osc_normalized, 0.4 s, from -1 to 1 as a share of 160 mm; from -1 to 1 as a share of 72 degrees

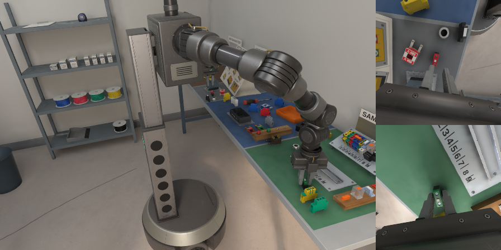R 374 -602 26, 0 0 -100, 93 -36 0, 21. L 360 404 89, 0 0 -100, -99 11 0, 21. Base. Camera -192 -1201 698, 19 86 -48, 96 -26 -8

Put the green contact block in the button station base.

[0.000, 0.000, 0.002, 0.000, 0.000, 0.000, 1.00, 0.000, 0.000, 0.000, 0.000, 0.000, 0.000, 0.61, 0.000, 0.000, 0.000]
